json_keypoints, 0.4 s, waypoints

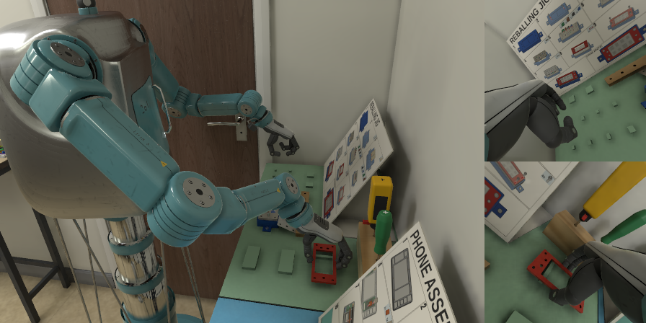R 516 -177 22, 0 0 -100, 97 -26 0, 51, tips 15 14 124, 21 79 125, 4 80 125. L 480 272 87, 1 -1 -100, -100 0 -1, 8, tips 18 -31 106, 18 -64 108, 6 -43 74. Base. Camera 328 -820 624, 1 89 -45, 100 -4 -6
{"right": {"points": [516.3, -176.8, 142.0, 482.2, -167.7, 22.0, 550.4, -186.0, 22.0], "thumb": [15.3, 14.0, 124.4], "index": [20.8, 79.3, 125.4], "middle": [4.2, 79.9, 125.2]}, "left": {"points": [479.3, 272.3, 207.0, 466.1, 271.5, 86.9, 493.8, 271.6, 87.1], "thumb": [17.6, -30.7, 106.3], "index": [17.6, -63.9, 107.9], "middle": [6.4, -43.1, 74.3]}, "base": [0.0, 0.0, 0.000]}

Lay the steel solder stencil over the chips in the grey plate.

{"right": {"points": [515.5, -176.4, 138.9, 481.3, -167.1, 18.7, 550.5, -185.7, 19.0], "thumb": [15.3, 12.7, 124.4], "index": [20.8, 80.4, 125.4], "middle": [4.2, 81.0, 125.2]}, "left": {"points": [479.3, 272.3, 207.0, 466.0, 271.4, 87.0, 493.9, 271.5, 87.1], "thumb": [17.5, -29.8, 106.4], "index": [17.3, -63.7, 107.8], "middle": [6.4, -43.2, 74.5]}}
